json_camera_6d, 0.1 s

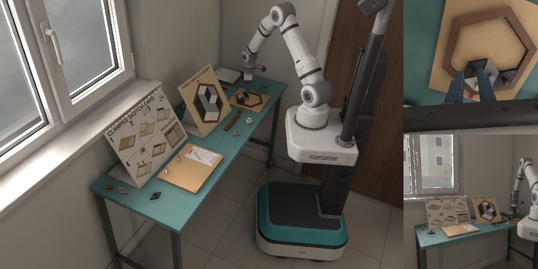R 271 -270 2197, 2 78 63, -10 63 -77, 20. Base. Camera 1231, -1 -78 -63
{"arm": {"position": [0.271, -0.270, 2.197], "rotation": [0.995, 0.053, -0.090, -0.103, 0.625, -0.774], "gripper": 0.020}, "base": [0.000, 0.000, 0.000]}

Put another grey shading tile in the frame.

{"arm": {"position": [0.298, -0.304, 2.210], "rotation": [0.983, 0.102, -0.150, -0.181, 0.619, -0.765], "gripper": 0.030}, "base": [0.000, 0.000, 0.000]}
